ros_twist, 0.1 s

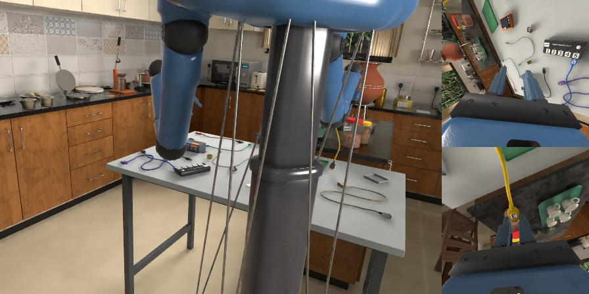R 479 -704 269, 36 -29 -89, 83 54 15, 19. L 511 47 290, 25 -69 -68, 9 71 -70, 38. Base. Camera -790 458 556, 88 -37 -30, -36 -93 6

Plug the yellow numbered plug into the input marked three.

right_twist: {linear: {x: 0.053, y: 0.164, z: 0.205}, angular: {x: 0.23, y: -0.54, z: 0.27}}
right_gripper: {position: 0.000}
left_twist: {linear: {x: 0.025, y: -0.137, z: 0.115}, angular: {x: -0.74, y: 0.40, z: -0.15}}
left_gripper: {position: 0.038}
cmd_vel: {linear: {x: 0.000, y: 0.000}, angular: {z: 0.00}}
